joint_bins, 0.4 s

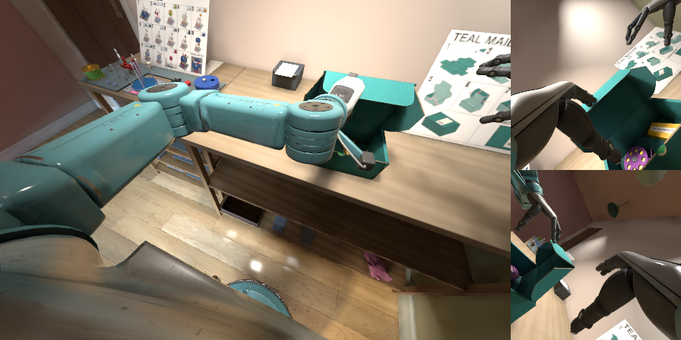R joints 86 44 -46 48 141 -70 -89, 693 -283 1029, 46 63 -62, 11 65 75, 96, tips 15 -12 123, 21 106 124, 4 106 125. L joints 90 18 -79 119 6 -93 79, 578 -16 985, 62 -10 -78, -77 12 -62, 96, tips 15 12 123, 21 -102 126, 5 -102 126. Torso joints 187. Base. Camera 189 29 1229, 53 24 -81, 40 -92 0

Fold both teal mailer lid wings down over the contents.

127 128 127 132 127 131 129 255 128 128 128 128 128 128 128 128 128 138 163 155 149 160 139 110 255 128 128 128 128 128 128 128 124 127 129 128 128 128
